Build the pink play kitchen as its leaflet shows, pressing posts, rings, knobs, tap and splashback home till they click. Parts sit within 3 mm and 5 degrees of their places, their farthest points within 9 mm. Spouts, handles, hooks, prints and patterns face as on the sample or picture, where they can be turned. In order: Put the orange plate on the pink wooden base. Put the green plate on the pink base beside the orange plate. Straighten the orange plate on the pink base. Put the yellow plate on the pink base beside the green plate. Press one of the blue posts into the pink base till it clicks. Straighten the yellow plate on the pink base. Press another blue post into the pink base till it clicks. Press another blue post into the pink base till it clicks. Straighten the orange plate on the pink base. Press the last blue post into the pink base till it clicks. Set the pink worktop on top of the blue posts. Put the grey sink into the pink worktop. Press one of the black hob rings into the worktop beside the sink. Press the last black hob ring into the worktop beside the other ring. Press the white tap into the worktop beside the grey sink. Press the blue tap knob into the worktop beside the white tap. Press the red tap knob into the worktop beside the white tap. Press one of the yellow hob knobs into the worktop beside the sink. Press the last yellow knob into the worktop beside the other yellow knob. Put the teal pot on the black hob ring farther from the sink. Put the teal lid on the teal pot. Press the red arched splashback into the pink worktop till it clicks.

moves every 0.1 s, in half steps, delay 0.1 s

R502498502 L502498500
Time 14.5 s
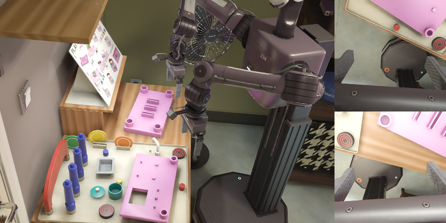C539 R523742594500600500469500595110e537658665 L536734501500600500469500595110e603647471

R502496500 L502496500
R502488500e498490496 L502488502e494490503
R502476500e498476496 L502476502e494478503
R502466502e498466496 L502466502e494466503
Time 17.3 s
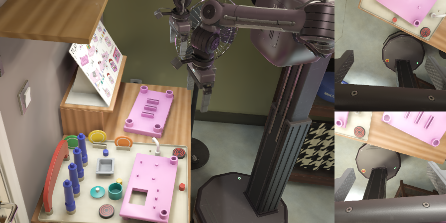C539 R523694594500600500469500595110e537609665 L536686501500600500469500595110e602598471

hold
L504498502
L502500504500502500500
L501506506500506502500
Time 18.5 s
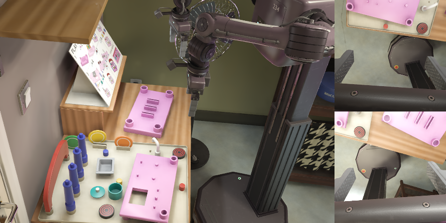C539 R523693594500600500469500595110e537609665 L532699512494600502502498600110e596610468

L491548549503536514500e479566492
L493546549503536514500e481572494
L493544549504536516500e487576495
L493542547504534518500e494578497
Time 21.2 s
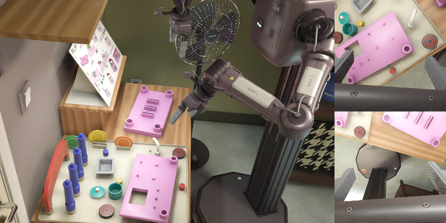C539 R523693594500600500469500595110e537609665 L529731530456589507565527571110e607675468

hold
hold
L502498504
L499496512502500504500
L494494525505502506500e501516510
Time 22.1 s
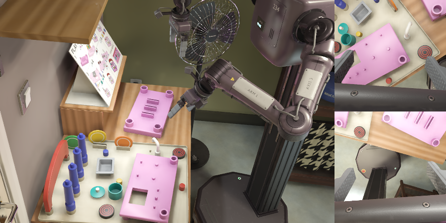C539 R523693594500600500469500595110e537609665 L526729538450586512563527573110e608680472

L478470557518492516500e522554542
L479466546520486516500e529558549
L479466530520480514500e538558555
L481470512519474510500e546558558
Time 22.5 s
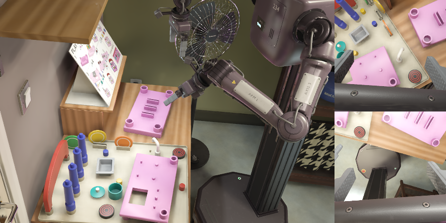C539 R523693594500600500469500595110e537609665 L521723550439577519556524580110e613692481

L489480491519470506500e553554565
L499494470516464500500e561550570
L509508451513460493500e564540572
L524524437513458487500e566530572
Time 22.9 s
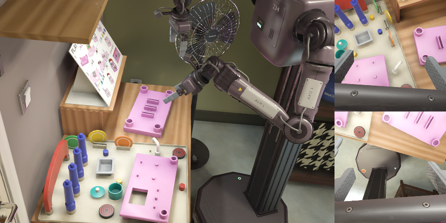C539 R523693594500600500469500595110e537609665 L518719549432572515535514593110e625705496

L541542428512458481500e568524572
L557554424510460475500e567516570
L571562425509462471500e563506566
L584566431509464469500e558500558
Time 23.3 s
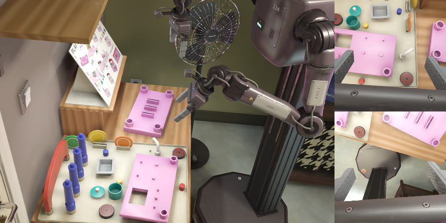C539 R523693594500600500469500595110e537609665 L526728534442581502505502600110e641710513

L589562441509468469500e554496553
L590556451509472471500
L583548462508476475500
L572538473506482479500
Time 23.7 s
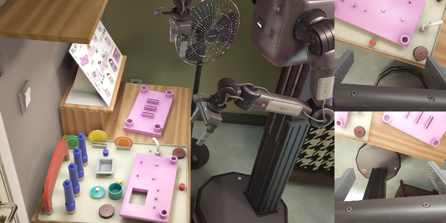C539 R523693594500600500469500595110e537609665 L542740522460592497483496598110e654709527

L556528480504488483500
L537518488503492490500
L518508496501496494500
L506500499
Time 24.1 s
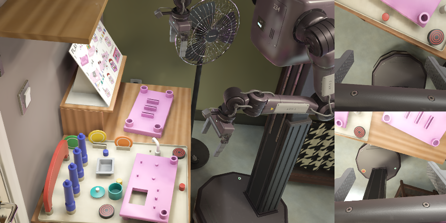C539 R523693594500600500469500595110e537609665 L557749516475597497469495595110e660707533

hold
hold
hold
B500501496
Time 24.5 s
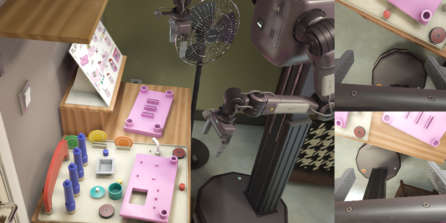C539 R523693594500600500469500595110e537609665 L558749516476597497469495595110e660707533

B500503489
B500504481
B500506474
B501508466
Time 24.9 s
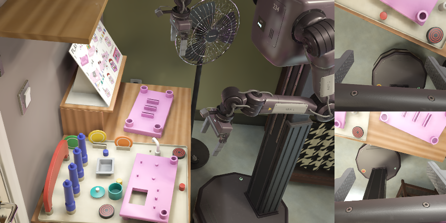C539 R524693597500600500473500596110e539609667 L555749518476597498473495596110e658707531

B501510459
L502500498 B501511453
B501512447
B501513441
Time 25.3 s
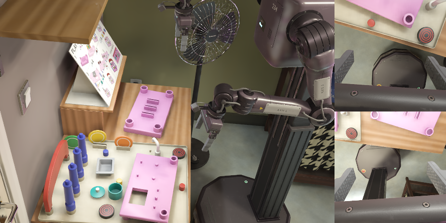C539 R527693607500600500486500599110e551609673 L548749524476597501486495599110e652707524

B501515435
B502516431
B502517427
B502517425
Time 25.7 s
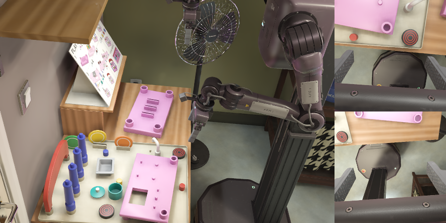C539 R535693622500600500506500600110e571609682 L539749536477597506506495600110e641707515

B502518422
B502519420
B502519418
B502519418
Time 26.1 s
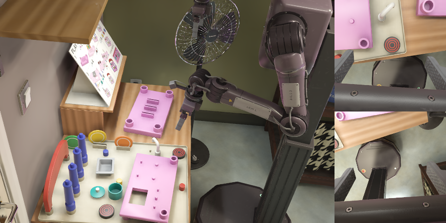C539 R548693637500600500530500595110e597609686 L531749553479597511530495595110e625707508

B502518419
B502518420
B502518421
B502518424
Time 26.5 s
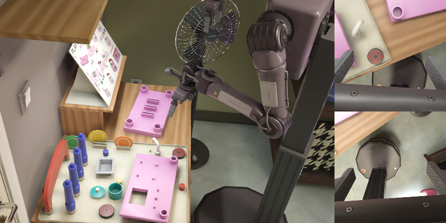C539 R562693647500600500550500587110e624609684 L527749569482597516550495586110e607707504

B502517428
B502516431
B501515436
B501514441
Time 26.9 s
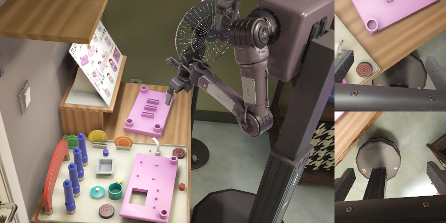C539 R579693654500600500568500573110e648609676 L527749586486597520568495573110e591707505

B501512446
B501511452
B501509459
B501508466
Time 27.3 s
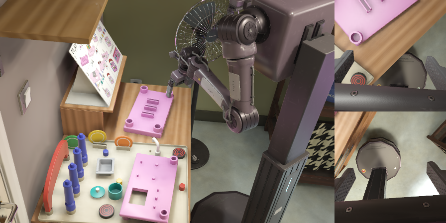C539 R594693657500600500581500559110e664609666 L530749599490597522581495559110e579707507

B501506474
B500504481
B500502488
hold
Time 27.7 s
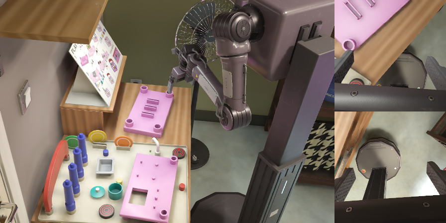C539 R599693657500600500585500553110e671609661 L532749604491597522585495553110e573707510

hold
hold
hold
hold
L487506489500494500500
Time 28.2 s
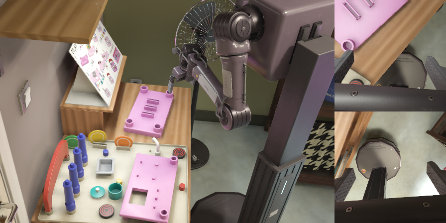C539 R600693657500600500585500553110e672609660 L532749605491597523585495552110e573707510

L472514479498488498500
L454522466496480496500
L441530456494472497500
L431534451492468497500
